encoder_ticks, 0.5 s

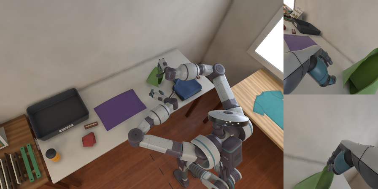R joints 142 21 -87 94 39 -102 88, 885 0 325, 42 -20 -88, 80 -37 47, 0, tips 19 44 154, 30 62 155, 5 64 155. L joints 120 46 -88 130 21 -95 160, 764 92 139, 71 -44 -55, -52 -85 0, 46, tips 21 -25 153, 30 -91 154, 6 -91 155. Torso joints 272. Base. Camera 116 837 1546, 41 -36 -84, -56 -83 8
3664,2282,1056,3122,2497,886,3046,0,19,44,154,30,62,155,5,64,155,3418,2572,1041,3532,2286,971,3870,46,21,-25,153,30,-91,154,6,-91,155,272,0,0,2048

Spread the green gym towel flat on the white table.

3663,2282,1056,3123,2497,886,3047,0,24,76,143,28,43,146,7,54,150,3388,2397,1045,3463,2269,759,3956,46,21,-25,153,30,-92,154,6,-91,155,273,0,0,2048
